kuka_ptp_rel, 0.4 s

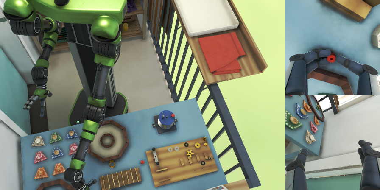R joints -10 -45 138 7 -49 12, 392 -169 153, 99 7 -15, 16 -26 95, 126, tips 0 -75 146, 12 74 147, -12 74 147. L joints -1 40 43 -35 -60 -118, 733 268 3, 0 0 -100, 65 76 0, 9, tips 0 14 129, 12 -13 131, -12 -12 130. Torso joints 683. Base. Camera 851 584 1674, -44 -9 -89, -27 96 3

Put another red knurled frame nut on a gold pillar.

R: PTP_REL {A1 -0.08, A2 -0.01, A3 0.02, A4 -0.08, A5 0.00, A6 0.10}
L: PTP_REL {A1 1.67, A2 -8.36, A3 22.56, A4 0.75, A5 -15.19, A6 -2.92}
L: GRIP(0.0)
